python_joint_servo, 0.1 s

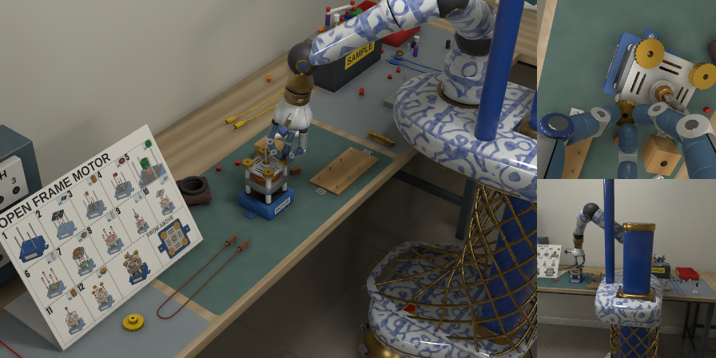R joints -101 49 -52 97 48 49 40, 290 474 147, 11 11 -99, 98 -15 9, 11, tips 0 -15 147, 13 8 146, -8 7 145. Torso joints 582. Base. Camera -622 1701 1257, 49 -62 -61, -79 -62 0
arm.servo_j([-1.766, 0.852, -0.911, 1.689, 0.831, 0.855, 0.694])
arm.gripper.move(0.011)
arm.move_thumb(0.000, -0.015, 0.147)
arm.move_index(0.013, 0.008, 0.146)
arm.move_middle(-0.008, 0.007, 0.145)
torso.move(0.582)
base.move(0.000, 0.000, 0.000)

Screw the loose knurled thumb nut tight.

arm.servo_j([-1.812, 0.896, -0.994, 1.684, 0.911, 0.912, 1.091])
arm.gripper.move(0.019)
arm.move_thumb(0.000, -0.014, 0.146)
arm.move_index(0.012, 0.008, 0.146)
arm.move_middle(-0.023, 0.007, 0.150)
